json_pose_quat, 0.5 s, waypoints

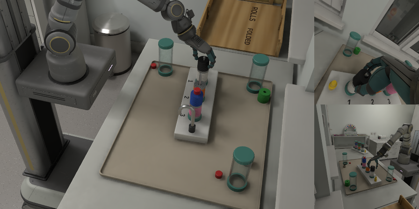R 537 116 138, 8 19 -98, 91 -42 0, 47, tips 13 9 105, 21 69 105, 6 69 105. Base. Camera 680 -951 969, -20 68 -70, 96 28 0
{"arm": {"position": [0.537, 0.116, 0.138], "rotation": [0.057, -0.837, -0.537, -0.086], "gripper": 0.047, "thumb": [0.013, 0.009, 0.105], "index": [0.021, 0.069, 0.105], "middle": [0.006, 0.069, 0.105]}, "base": [0.000, 0.000, 0.000]}

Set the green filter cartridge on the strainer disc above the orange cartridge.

{"arm": {"position": [0.546, 0.068, 0.168], "rotation": [0.071, -0.839, -0.529, -0.110], "index": [0.020, 0.069, 0.105], "middle": [0.005, 0.069, 0.105]}}
